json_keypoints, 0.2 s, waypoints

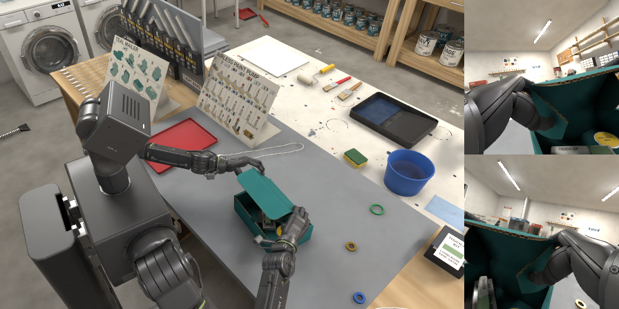R 510 -96 162, 44 67 -60, 76 8 65, 41, tips 13 12 104, 18 66 105, 4 66 105, -10 66 102, -23 67 92. L 508 95 162, 45 -67 -60, -77 6 -64, 41, tips 13 -13 105, 17 -66 105, 3 -66 105, -11 -66 102, -23 -68 92. Base. Camera 9 -597 1089, 36 62 -69, 86 -51 0
{"right": {"points": [456.9, -176.9, 233.6, 486.4, -98.6, 142.3, 532.8, -93.9, 181.8], "thumb": [13.0, 12.4, 104.5], "index": [17.6, 66.4, 105.0], "middle": [3.8, 66.0, 105.3], "ring": [-10.2, 65.9, 102.3], "little": [-22.8, 67.3, 91.8]}, "left": {"points": [454.8, 175.1, 233.9, 485.2, 96.9, 142.9, 531.7, 93.3, 181.7], "thumb": [13.3, -12.6, 104.5], "index": [17.0, -66.1, 105.2], "middle": [3.4, -65.7, 104.8], "ring": [-10.8, -65.8, 101.8], "little": [-23.1, -67.8, 91.9]}, "base": [0.0, 0.0, 0.000]}

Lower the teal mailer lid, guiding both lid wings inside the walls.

{"right": {"points": [440.8, -173.8, 216.3, 485.8, -97.3, 132.3, 517.5, -93.3, 165.6], "thumb": [13.7, 14.1, 104.9], "index": [17.6, 62.5, 104.9], "middle": [4.1, 65.1, 105.3], "ring": [-10.2, 66.0, 102.3], "little": [-22.7, 67.5, 91.8]}, "left": {"points": [437.9, 171.6, 217.4, 480.4, 96.5, 129.1, 520.5, 92.2, 171.3], "thumb": [13.3, -13.7, 105.3], "index": [18.0, -63.1, 105.2], "middle": [3.8, -65.6, 105.8], "ring": [-10.7, -65.3, 102.4], "little": [-23.1, -67.9, 91.9]}, "base": [0.0, 0.1, 0.000]}
